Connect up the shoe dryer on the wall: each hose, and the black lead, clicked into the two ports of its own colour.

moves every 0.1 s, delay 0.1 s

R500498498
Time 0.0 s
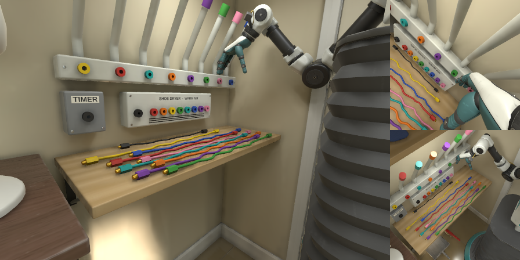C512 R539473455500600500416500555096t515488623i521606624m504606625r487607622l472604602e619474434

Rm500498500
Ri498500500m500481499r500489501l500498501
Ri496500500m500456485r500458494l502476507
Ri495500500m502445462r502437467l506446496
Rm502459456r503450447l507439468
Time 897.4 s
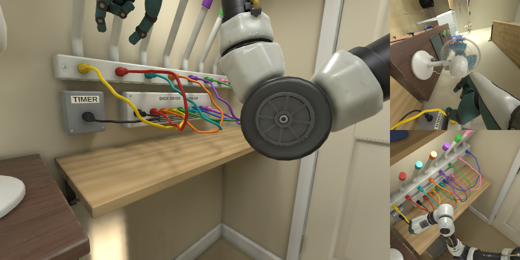C512 R465469340446574540429484432025t516519624i515575625m507543574r490540566l479539559e529503308

hold
hold
hold
hold
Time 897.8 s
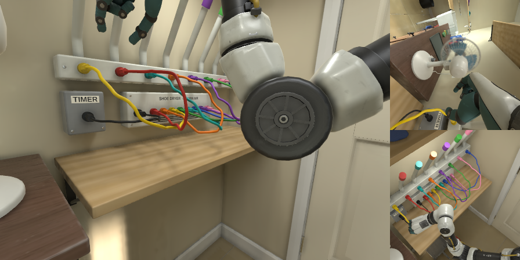C512 R465469340445574540429484432025t516519624i515575625m507543574r490540566l479539559e529502308

done
